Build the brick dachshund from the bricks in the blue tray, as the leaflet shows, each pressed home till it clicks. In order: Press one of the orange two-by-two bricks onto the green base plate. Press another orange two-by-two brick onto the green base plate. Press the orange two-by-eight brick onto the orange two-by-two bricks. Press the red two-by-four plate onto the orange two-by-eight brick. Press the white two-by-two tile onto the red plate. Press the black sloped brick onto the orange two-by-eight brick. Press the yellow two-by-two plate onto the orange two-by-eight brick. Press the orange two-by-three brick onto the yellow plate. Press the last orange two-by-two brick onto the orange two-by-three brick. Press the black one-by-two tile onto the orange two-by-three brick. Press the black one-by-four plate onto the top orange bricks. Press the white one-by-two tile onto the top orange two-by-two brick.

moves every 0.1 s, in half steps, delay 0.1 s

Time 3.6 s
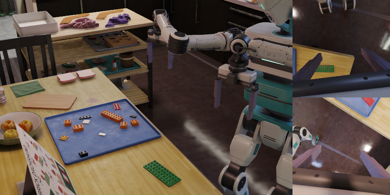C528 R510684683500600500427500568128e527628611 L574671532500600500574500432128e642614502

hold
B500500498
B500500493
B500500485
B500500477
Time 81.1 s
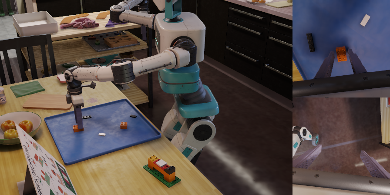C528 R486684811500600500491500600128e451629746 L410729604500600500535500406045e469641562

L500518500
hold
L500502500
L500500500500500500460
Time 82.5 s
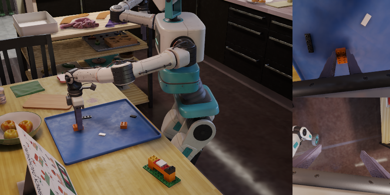C528 R486684811500600500491500600128e451629746 L410729604500600500535500406030e470642562

L552448456500514500500e543464443
L571464441500524497500
L577478433500530497500
L578486432500534497500
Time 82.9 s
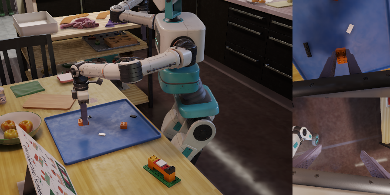C528 R486684811500600500491500600128e451629746 L423718593500600500522500402030e483635545

L580488433499536498500
L581490432499536498500
L580490433499536498500
L580490433500536497500
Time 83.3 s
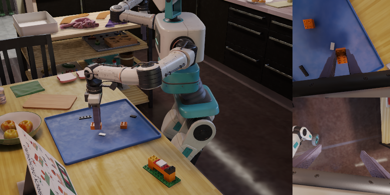C528 R486684811500600500491500600128e451629746 L438715580499600500498500400030e498635535

L580488433500536497500
L578488432500536500500
L578490432500536500500
L578490435499536498500
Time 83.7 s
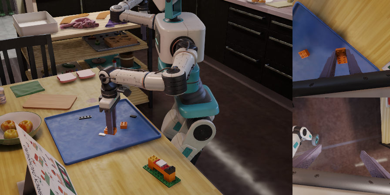C528 R486684811500600500491500600128e451629746 L456713565499600500471500404030e521637527

L578488435499536498500
L578488432499536498500
L578490432499536498500e604522515
L580490433499536498500e599526522
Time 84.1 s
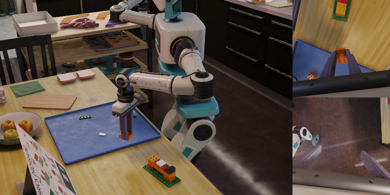C528 R486684811500600500491500600128e451629746 L473710550499600500446500416030e545640526

L580494433499534498500e594526528
L578502435499530498500
L565522443499522498500
L552540456499514498500
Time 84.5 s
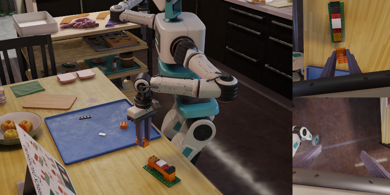C528 R487684811500600500491500600128e451629746 L493710534499600500425500433030e570646534

L529540476
L509530492
L500516500
hold
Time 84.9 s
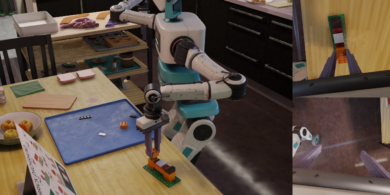C528 R487684811500600500491500600128e451629746 L498717530500600500423500437030e573646536

L500500500
hold
hold
L501502502
L500506503
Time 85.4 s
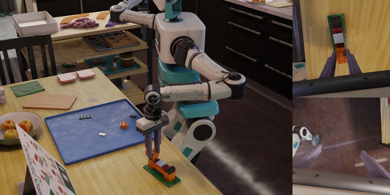C528 R486684811500600500491500600128e451629746 L498718530500600500423500437030e573646536

L500510503e501510502
L501514502e501508502
L500516500
L500516500
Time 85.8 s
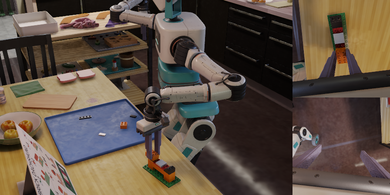C528 R486684811500600500491500600128e451629746 L498720530500600500423500437030e573647536

L502518499
hold
hold
L502506499
L502502499502500499516
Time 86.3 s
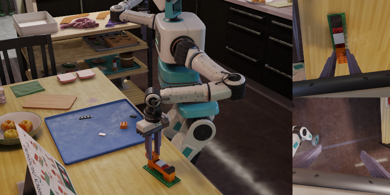C528 R487684811500600500491500600128e451629746 L498720530500600500423500437030e573646536

L503500500
L501500502500500500500
hold
L500498500
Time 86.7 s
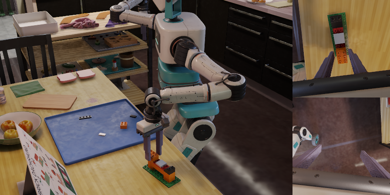C528 R486684811500600500491500600128e451629746 L498720530500600500423500437046e573646536

L500488500
L500472503
L491452518500502500500
L482442538500506500500
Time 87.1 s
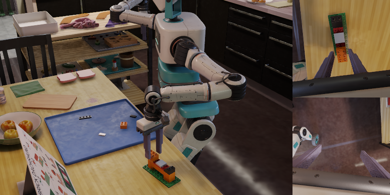C528 R486684811500600500491500600128e451629746 L498717531500600500423500437046e573646536

L470460567500514500500e465498483
L460484589502522499500e450498474
L456500597502526499500e429490471
L456508600500528500500
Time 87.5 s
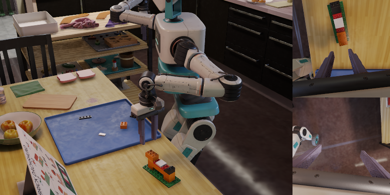C528 R487684811500600500491500600128e451629746 L492709544500600500417500445046e566645532

L457512601500528500500
L456512600503528500500
L456512600503530500500
L456512600501530502500
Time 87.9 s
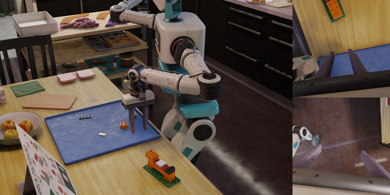C528 R486684811500600500491500600128e451629746 L482711566500600499407500464046e546640526

L454512601501528502500
L454512601503528500500e364476525
L454514598503528500500
L456518594501528502500
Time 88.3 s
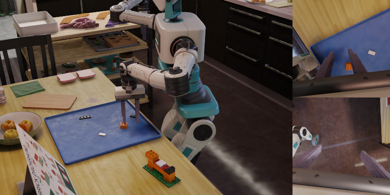C528 R486684811500600500491500600128e451629746 L473714588501600500401500485046e516636528

L463532586501522502500
L468544568501514502500
L481542539501508502500
L492532515
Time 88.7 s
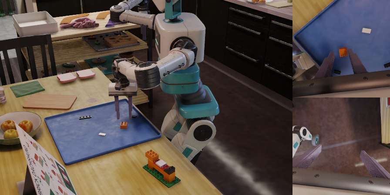C528 R486684811500600500491500600128e451629746 L464720606500600499400500502046e492636539

L497518503
hold
hold
hold
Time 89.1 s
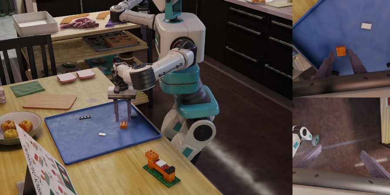C528 R486684811500600500491500600128e451629746 L463725608500600500400500503046e489638541

L500506500e497494500
L500514500
L500524500
L500532500
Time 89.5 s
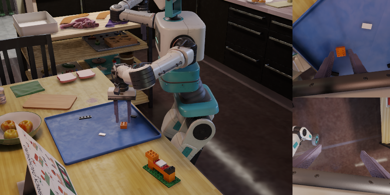C528 R487684811500600500491500600128e451628746 L463727608500600500400500503046e489637541

L500526500
L502516499
L500506500
hold
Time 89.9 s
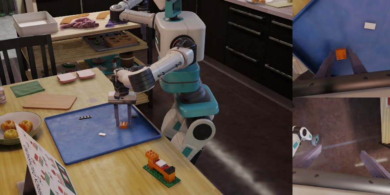C528 R487684811500600500491500600128e451628746 L463732608500600500400500503046e488640542

hold
L500500500500500500460
L500500500500500500460
L500500500500500500460
L501500502502500499462
hold
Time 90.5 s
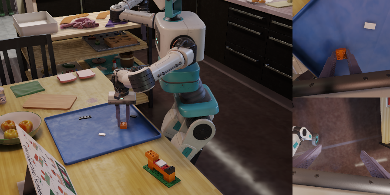C528 R486684811500600500491500600128e451628746 L463732608500600500400500503030e488640542

L500500500500500500500
hold
L500490500
L500476497
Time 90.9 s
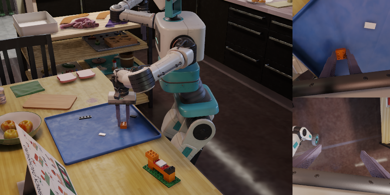C528 R486684811500600500491500600128e451628746 L463732608500600500400500503030e488640542

L507456486500498500500
L512440471500494500500
L523444447500488500500
L534456425499482498500
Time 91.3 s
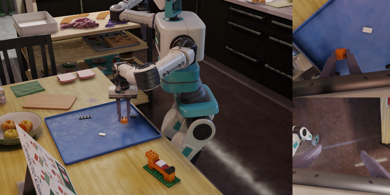C528 R486684811500600500491500600128e451628746 L465721604499600501400499500030e493636538

L537466414499478498500
L539474410499476498500
L541480408499474498500
L539482410499474498500
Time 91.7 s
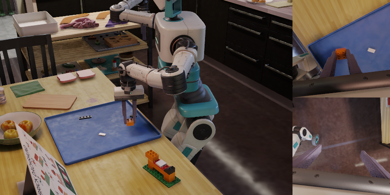C528 R486684811500600500491500600128e451628746 L473714585500600501402500483030e517635528

L539482410499474498500
L539480407499474498500
L539480407499474498500e605522514
L539480410497474500500e596528518
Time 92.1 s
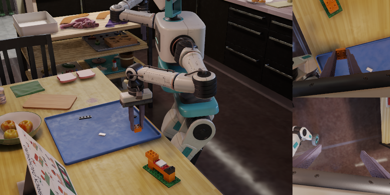C528 R486684811500600500491500600128e451628746 L483709562500600501408500461030e550640527

L539480410497474500500
L539482410499474498500
L539486410499474498500
L538494411499476498500e549512521
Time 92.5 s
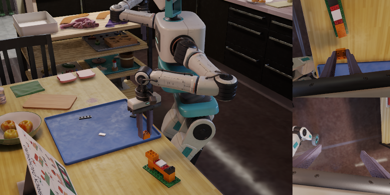C528 R487684811500600500491500600128e451628746 L491706545500600501416500446030e563644531

L532516423499484498500e539516519
L523536444498492501500e523508515
L511538470497496500500e516498507
L505528491e504500502
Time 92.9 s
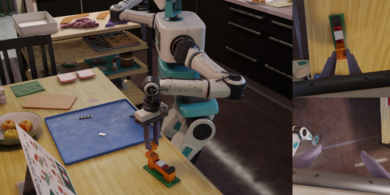C528 R487684811500600500491500600128e451628746 L498711530500600500423500437030e572646536

L500514500
hold
L500500500
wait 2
L503504500
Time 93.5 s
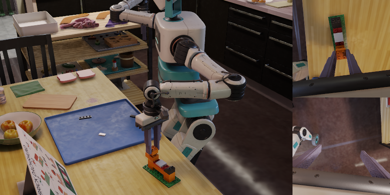C528 R486684811500600500491500600128e451628746 L498713530500600500423500437030e572646536

L504506502
L504510502
L500512500
L500516500
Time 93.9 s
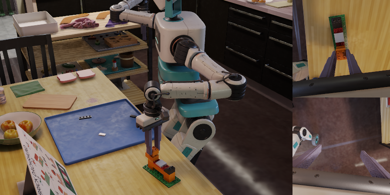C528 R486684811500600500491500600128e451628746 L498714530500600500423500437030e573646536

L500520500
L503522500502500499500
hold
hold
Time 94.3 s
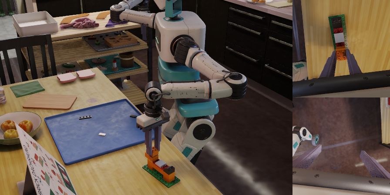C528 R487684811500600500491500600128e451628746 L498714530499600499423498437030e574646536

L503508500
L502498499
L499494498
L496492498
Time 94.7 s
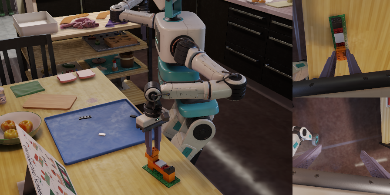C528 R486684811500600500491500600128e451628746 L498714530500600500423500437030e573646536

L499496498
L503502500
L503508500
L501512502
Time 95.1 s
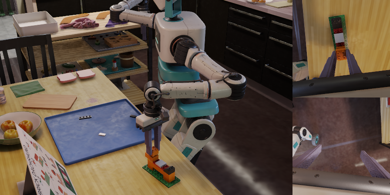C528 R486684811500600500491500600128e451628746 L498714530500600500423500437030e573646536

L500514500
L500520500
hold
hold
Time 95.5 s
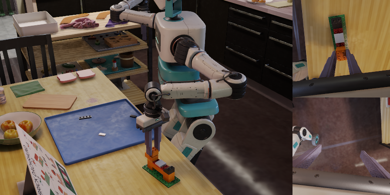C528 R487684811500600500491500600128e451628746 L498714530499600500423499437030e573645536

hold
L503508500e501510502
L500498500e500508500
L497494500
L494492500
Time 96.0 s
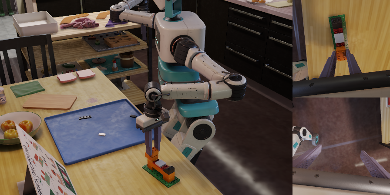C528 R486684811500600500491500600128e451628746 L498714530500600500423500437030e573646536

L498496501
L503502500
L503508500
L501512502
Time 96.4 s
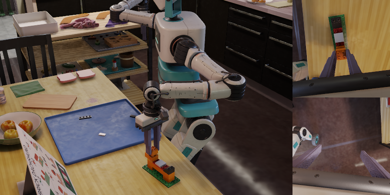C528 R486684811500600500491500600128e451628746 L498714530500600500423500437030e573646536

L500514500
L500518500
hold
hold
